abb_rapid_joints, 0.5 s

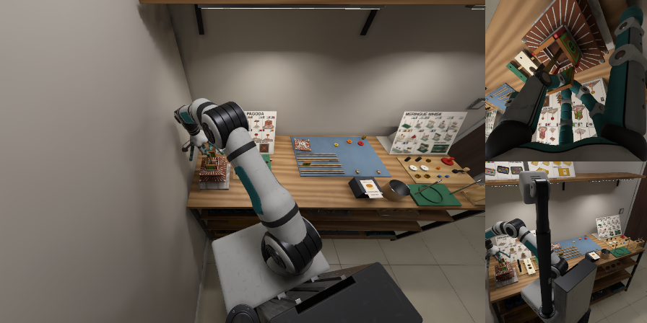R joints -17 49 72 -12 71 41, 655 132 1070, -15 -24 -96, 94 -34 -6, 4, tips 0 -9 145, 100 -32 140, 6 9 146, -5 8 146, -89 -29 145. Torso joints 821. Base. Camera 14 162 1761, 58 -22 -78, -35 -94 0
MoveAbsJ [-16.9,49.1,72.1,-11.6,71.4,41.4], vmax, fine, tool0;
g_MoveTo 3.7;
Set_thumb [0.0,-8.9,145.5];
Set_index [100.0,-32.4,140.0];
Set_middle [6.1,8.6,146.2];
Set_ring [-5.4,8.4,146.3];
Set_little [-88.7,-29.1,145.1];
Set_torso [821.1];
Set_base [0.0,0.0,0.0];

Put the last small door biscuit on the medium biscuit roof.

MoveAbsJ [-16.6,49.3,72.7,-11.0,70.0,41.0], vmax, fine, tool0;
g_MoveTo 0.0;
Set_thumb [2.0,6.1,135.5];
Set_index [99.9,-32.3,140.3];
Set_middle [-5.1,-4.1,135.4];
Set_ring [7.6,-6.6,133.3];
Set_little [-89.1,-29.1,145.1];
Set_base [-0.1,-0.1,0.0];
